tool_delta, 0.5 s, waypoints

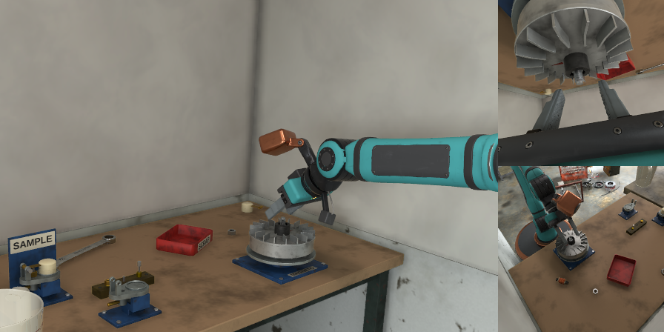R 93 432 1408, -48 67 56, -75 1 -66, 52. Camera 559, 1 23 97, 100 -5 0

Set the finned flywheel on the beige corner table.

R530502513505496506500
